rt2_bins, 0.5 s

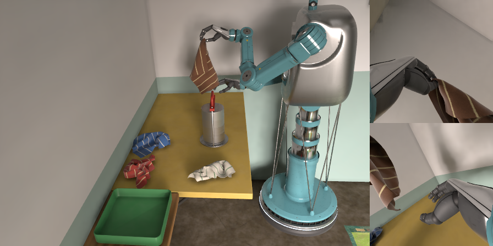R 514 -80 134, 67 68 -28, 73 -67 14, 47, tips 15 16 124, 21 78 125, 4 78 125. L 564 17 457, 83 21 -51, -50 -12 -86, 0, tips 16 -42 122, 21 -56 124, 4 -57 124. Base. Camera 118 1586 865, 31 -82 -48, -95 -31 -8

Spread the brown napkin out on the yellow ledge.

0 130 138 122 161 132 117 144 128 130 128 128 127 128 128 127 128 130 130 128 128 128 149 255 128 128 128 128 128 128 128 128 128 128 128 128
